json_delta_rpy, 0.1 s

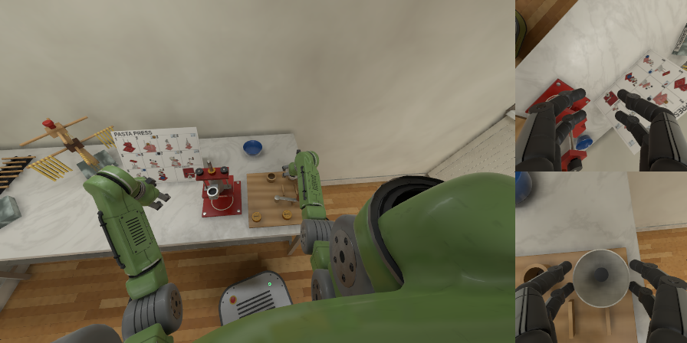R 554 -398 72, 40 -14 -91, -33 -94 0, 83, tips 19 -50 146, 18 50 146, -18 50 146, -18 -50 147. L 523 225 270, 45 2 -89, 75 53 39, 45, tips 19 31 147, 18 -30 147, -18 -31 147, -18 30 147. Base. Camera 102 -26 834, 56 -20 -81, -34 -94 0

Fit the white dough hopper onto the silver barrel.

{"right": {"grip": 0.61, "index": {"index_x": 0.0, "index_y": -2.3, "index_z": 0.0}, "middle": {"middle_x": 0.0, "middle_y": -1.8, "middle_z": 0.0}, "ring": {"ring_x": 0.0, "ring_y": 1.9, "ring_z": 0.0}}}
